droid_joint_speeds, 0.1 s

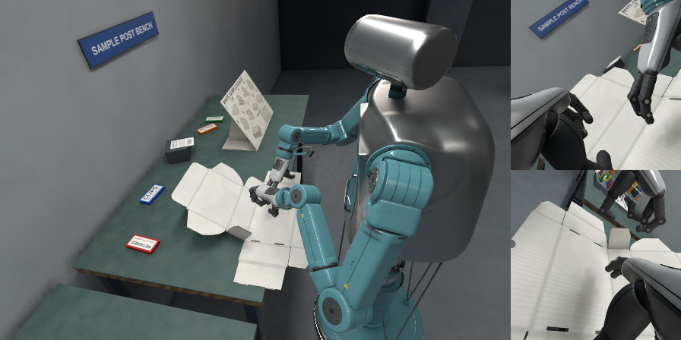R joints 28 28 -38 118 47 -81 -15, 392 -83 853, -3 -5 -100, 41 91 -5, 96, tips 15 -37 106, 21 130 107, 4 130 108. L joints 18 28 -46 137 -6 -73 39, 419 72 916, 35 -13 -93, -87 31 -37, 29, tips 16 -16 107, 16 -78 107, 6 -43 74. Torso joints 311. Base. Camera 173 713 1604, 29 -74 -61, -95 -29 -10

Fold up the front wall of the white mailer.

[0.00, 0.00, 0.00, -0.01, 0.00, 0.00, -0.01, 0.00, 0.000, 0.000, 0.000, 0.000, 0.000, 0.000, 0.000, 0.000, 0.000, 0.00, 0.00, 0.00, -0.01, 0.01, 0.00, 0.00, 0.69, 0.000, 0.000, 0.000, 0.000, 0.000, 0.000, 0.000, 0.000, 0.000, 0.000, -0.153, -0.022, 0.06]
